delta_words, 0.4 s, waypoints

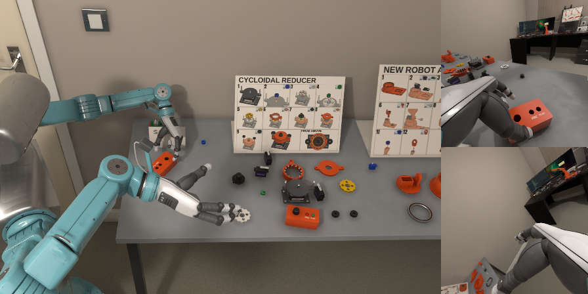R 27 714 597, 81 22 54, 51 20 -84, 96, tips 15 -12 123, 21 106 124, 4 106 125. L -159 1153 1128, -31 83 -47, -84 0 54, 47, tips 15 -4 125, 15 -89 125, 7 -44 74. Base. Camera 1216, 3 70 71, 100 -4 0

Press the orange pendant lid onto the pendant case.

R right 0 L left 5 down 21 near 8 tipaway 0t500499500i500501500m500500500 B500500500
